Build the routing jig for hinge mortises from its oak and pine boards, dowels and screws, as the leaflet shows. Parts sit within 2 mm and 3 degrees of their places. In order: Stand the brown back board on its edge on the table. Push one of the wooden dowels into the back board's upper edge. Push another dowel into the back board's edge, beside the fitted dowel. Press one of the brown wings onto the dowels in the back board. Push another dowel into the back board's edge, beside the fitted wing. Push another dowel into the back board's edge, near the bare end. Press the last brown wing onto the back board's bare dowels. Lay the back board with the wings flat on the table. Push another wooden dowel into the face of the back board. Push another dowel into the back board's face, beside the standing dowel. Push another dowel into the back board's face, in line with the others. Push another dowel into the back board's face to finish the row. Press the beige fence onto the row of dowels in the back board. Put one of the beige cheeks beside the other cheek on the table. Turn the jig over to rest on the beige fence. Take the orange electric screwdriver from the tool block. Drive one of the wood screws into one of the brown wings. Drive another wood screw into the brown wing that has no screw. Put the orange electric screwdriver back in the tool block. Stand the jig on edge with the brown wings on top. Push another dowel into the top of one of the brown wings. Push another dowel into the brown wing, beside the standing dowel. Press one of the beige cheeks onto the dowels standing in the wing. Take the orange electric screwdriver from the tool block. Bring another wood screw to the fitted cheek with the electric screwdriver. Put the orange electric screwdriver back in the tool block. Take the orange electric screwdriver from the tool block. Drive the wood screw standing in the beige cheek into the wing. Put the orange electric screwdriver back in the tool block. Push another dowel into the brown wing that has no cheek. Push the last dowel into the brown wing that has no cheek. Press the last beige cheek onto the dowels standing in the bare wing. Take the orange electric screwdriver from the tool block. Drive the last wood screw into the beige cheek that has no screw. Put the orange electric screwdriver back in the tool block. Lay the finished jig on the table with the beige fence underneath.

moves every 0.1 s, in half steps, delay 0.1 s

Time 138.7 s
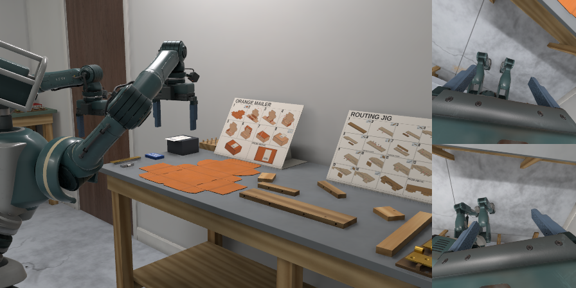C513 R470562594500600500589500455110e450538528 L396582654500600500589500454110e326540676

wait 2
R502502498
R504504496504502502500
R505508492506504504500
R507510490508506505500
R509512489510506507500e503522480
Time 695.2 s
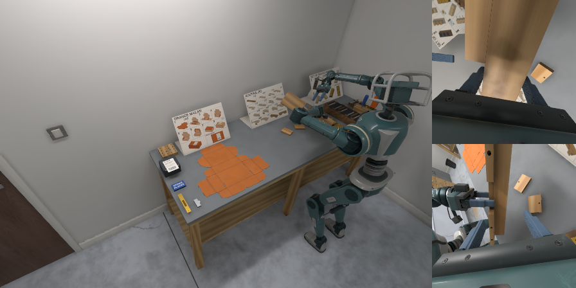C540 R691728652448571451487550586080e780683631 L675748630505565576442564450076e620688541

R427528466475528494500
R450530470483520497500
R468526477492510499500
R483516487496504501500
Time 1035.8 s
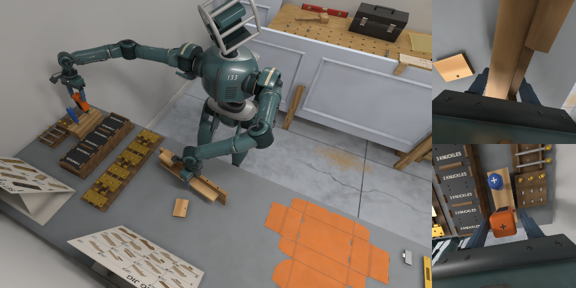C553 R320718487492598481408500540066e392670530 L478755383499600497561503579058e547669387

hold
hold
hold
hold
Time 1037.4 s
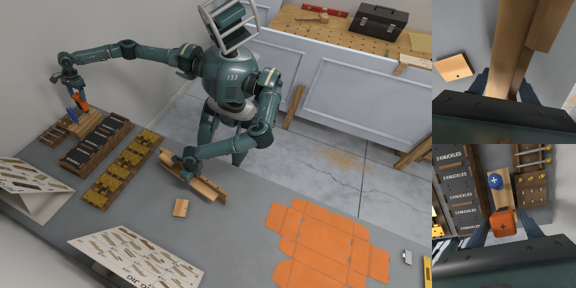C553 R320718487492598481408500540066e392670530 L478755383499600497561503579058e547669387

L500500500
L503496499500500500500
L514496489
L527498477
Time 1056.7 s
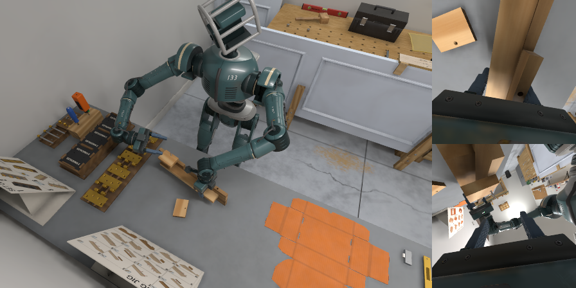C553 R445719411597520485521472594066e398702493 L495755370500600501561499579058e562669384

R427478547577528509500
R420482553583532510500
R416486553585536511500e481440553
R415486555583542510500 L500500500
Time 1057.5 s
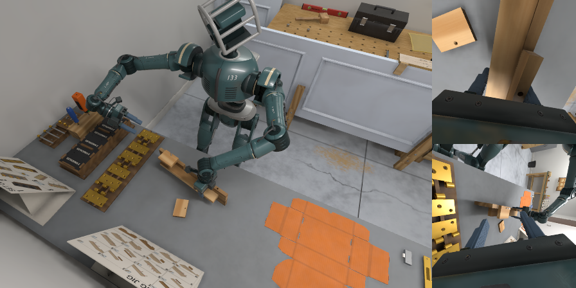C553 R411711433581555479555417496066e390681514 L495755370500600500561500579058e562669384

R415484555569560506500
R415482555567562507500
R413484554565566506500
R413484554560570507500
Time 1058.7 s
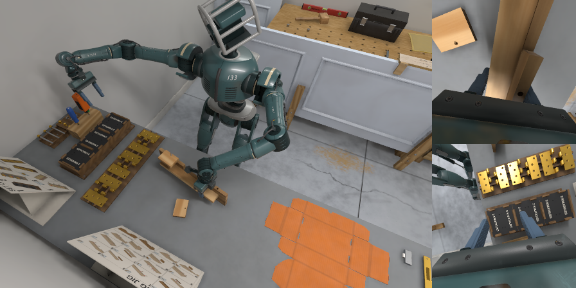C553 R358701466536590477451497413066e391669528 L495755370500600500561500579058e562669384

R413482554525586509500
R413480554522588510500
R413480554518588510500
R415482550511586509500
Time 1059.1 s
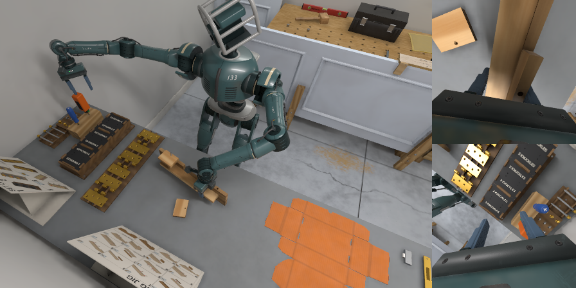C553 R337696479514597478406507467066e392666527 L495755370500600500561500579058e562669384

R424494545508578508500
R436508537505568509500
R457524523503554508500
R475536513501544507500
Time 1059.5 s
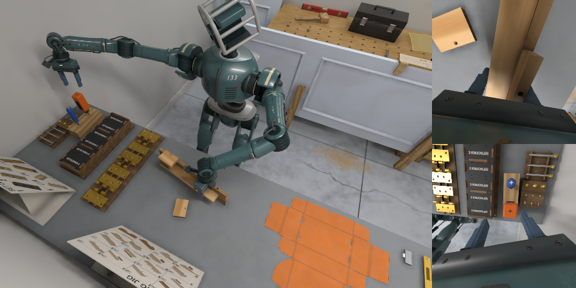C553 R323696488498598480402502521066e391664524 L495755370500600500561500579058e562669384

R489538504500528504500
R496534500499516502500
R498520499
hold
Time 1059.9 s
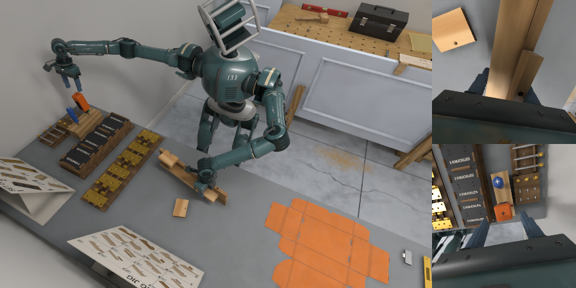C553 R320703490492598481408500539066e392667528 L495755370500600501561499579058e562669384

hold
hold
hold
hold
hold
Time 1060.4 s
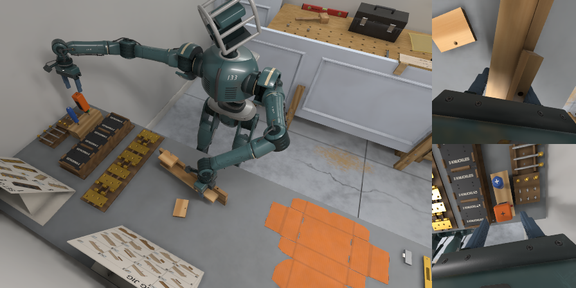C553 R320704490492598481408500539066e392668529 L495755370500600501561499579058e562669384

hold
hold
hold
R499518493500498500500
R499538487
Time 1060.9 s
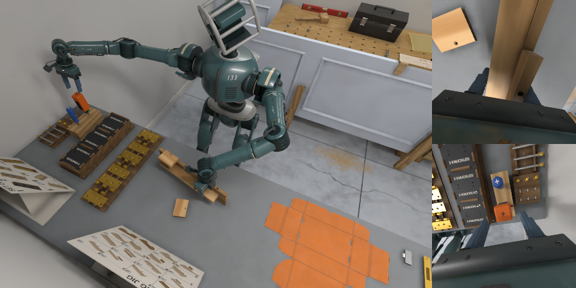C553 R320704489492598481408500539066e392668529 L495755370500600500561500579058e562669384

R498550488500498500500
R500554496500498500500
R500548500
R500538500
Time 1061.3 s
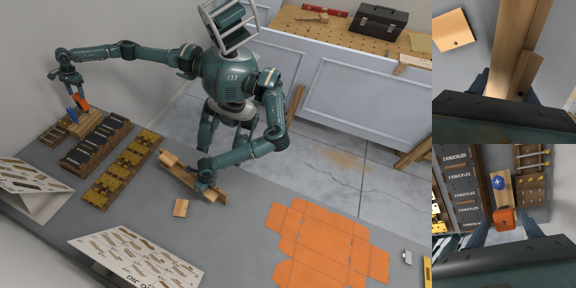C553 R320714487493598481407500537066e392671529 L495755370500600501561499579058e562669384

R500522500
hold
hold
R500498500500500500460
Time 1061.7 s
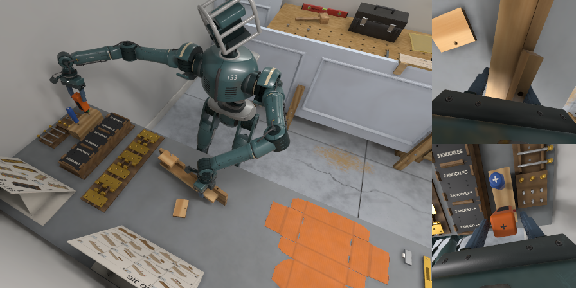C553 R320718487493598481407500537066e392672530 L495755370500600501561500579058e562669384

R500498500500500500460
R500500500500500500460
R500500500500500500460
R500500500500500500460
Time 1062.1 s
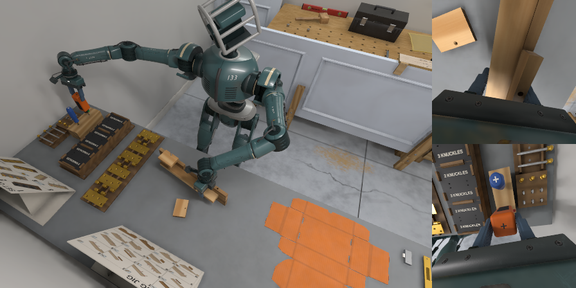C553 R320718487493598481407500537046e392672530 L495755370500600500561500579058e562669384

R500500500500500500490
R500500500500500500490
R500500500500500500490
hold
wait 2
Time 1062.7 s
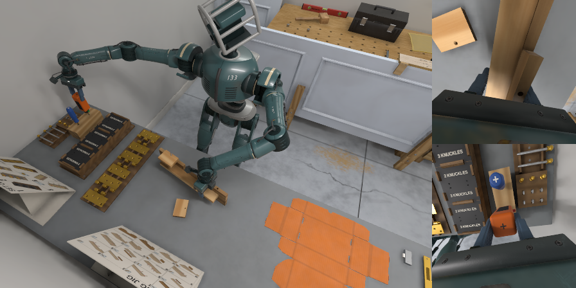C553 R320718487493598481407500537042e392672530 L495755370500600500561500579058e562669384

hold
hold
R500472500
R500442500
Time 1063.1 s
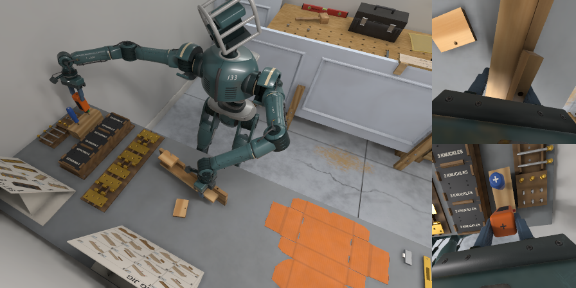C553 R320718487493598481407500537042e392672530 L495755370500600501561499579058e562669384

R501412498
R503396499499498502500
R512398492502490501500e503458477
R527412483502482501500e502462486
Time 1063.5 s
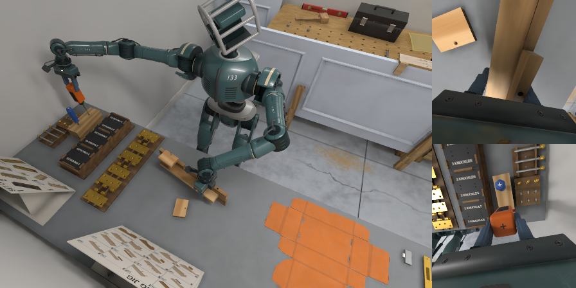C553 R321700487493598481407500536042e391667526 L495755370500600501561499579058e562669384

R555436465502474501500
R578462451504470500500
R590478443504470500500
R595482441503470499500
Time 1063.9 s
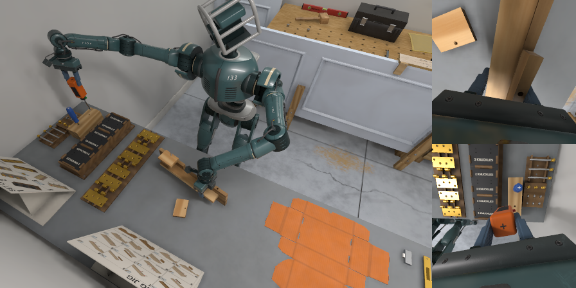C553 R333688480495598483402499518042e392663528 L495755370500600501561499579058e562669384

R597484442501470498500
R598484440501468498500
R595484441503468499500
R596484439503468499500
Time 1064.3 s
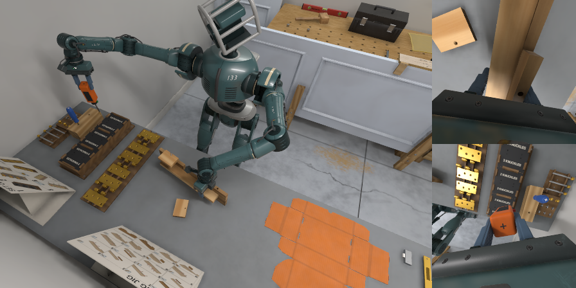C553 R353685468499599483400499495042e392665531 L495755370500600501561499579058e562669384

R596484439501470498500e498488484
R596486439501470498500e499482478
R595484441501470498500 Le497494501
R596484439501468498500
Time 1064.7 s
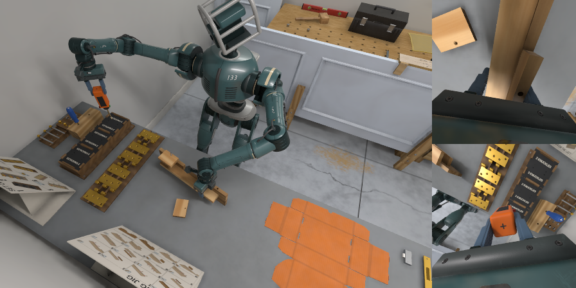C553 R373682456503599485404499473042e392663528 L495755370500600501561499579058e562669384

R596484439499468497500
R595484441499470497500
R595482441501470498500
R595484441501470498500
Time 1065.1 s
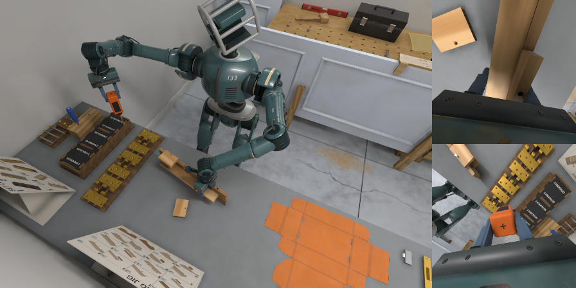C553 R394678443507599487412500453042e392659519 L495755370500600501561499579058e562668384

R596484439499468497500e510464443
R594484440497470497500e514460447
R595482443498470499500
R595484443498470499500
